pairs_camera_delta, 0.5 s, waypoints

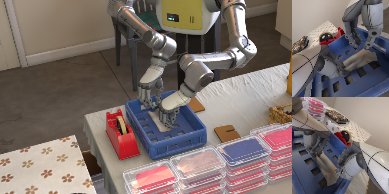R 33 26 1736, 13 91 40, -72 36 -59, 17, tips 16 34 134, 25 67 135, 6 67 136, -11 68 132. L 88 96 1676, 2 78 62, 95 -21 24, 0, tips 17 -42 135, 25 -54 136, 6 -51 135, -11 -51 132. Camera 1030, -7 -84 -54

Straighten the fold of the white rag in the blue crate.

R: position x=+0 y=+0 z=+0 grip=+1 thumb thumb_x=+0 thumb_y=+0 thumb_z=+0 index index_x=+0 index_y=+0 index_z=+0 middle middle_x=+0 middle_y=+0 middle_z=+0 ring ring_x=+0 ring_y=+0 ring_z=+0 | L: position x=+0 y=+3 z=-1 rotation rx=-0.4 ry=+0.0 rz=-0.1 thumb thumb_x=+2 thumb_y=-20 thumb_z=-7 index index_x=-3 index_y=+11 index_z=-4 middle middle_x=+0 middle_y=+5 middle_z=-3 ring ring_x=+0 ring_y=-1 ring_z=+0
